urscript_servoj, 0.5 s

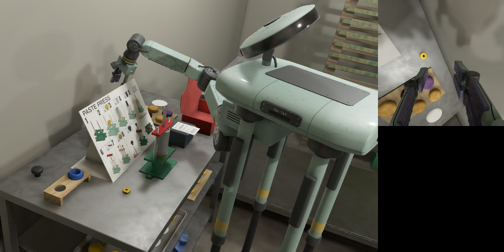R joints 42 102 -77 75 -94 84 -52, 913 -33 983, 41 2 -91, 91 -7 41, 48. Torso joints 608. Base. Camera -364 1012 1654, 54 -70 -46, -74 -66 13
servoj([0.7348, 1.7773, -1.3515, 1.3087, -1.6462, 1.4688, -0.9067])
rq_move(153)
set_torso([0.608])
set_base([0.000, 0.000, 0.0000])

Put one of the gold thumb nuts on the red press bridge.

servoj([0.6073, 1.6302, -1.3771, 0.9552, -1.4966, 1.5384, -1.0691])
